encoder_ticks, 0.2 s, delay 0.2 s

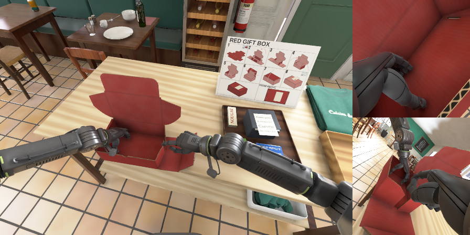R joints 30 43 -61 116 55 -28 -10, 418 -4 883, 18 41 -90, 37 82 45, 0, tips 28 66 80, 24 93 102, 5 33 54, -8 32 49, -18 31 46. L joints 52 59 -86 101 36 -33 42, 497 233 794, 2 0 -100, -92 40 -2, 66, tips 11 0 104, 17 -78 106, 4 -78 105, -10 -79 102, -23 -80 90. Torso joints 753. Base. Head 0 50. Camera 127 -2 1418, 64 0 -77, 0 -100 0
2384,2542,1354,3371,2675,1725,1934,0,28,66,80,24,93,102,5,33,54,-8,32,49,-18,31,46,2634,2719,1067,3199,2462,1668,2527,66,11,0,104,17,-78,106,4,-78,105,-10,-79,102,-23,-80,90,753,0,0,2048,2047,2620

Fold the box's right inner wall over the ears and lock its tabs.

2550,2407,1299,3263,2732,1495,1937,0,27,66,80,25,93,101,5,33,54,-8,31,50,-19,31,46,2609,2718,1074,3190,2423,1692,2551,67,18,1,105,17,-78,106,4,-79,105,-10,-79,102,-23,-79,90,752,0,0,2048,2047,2621
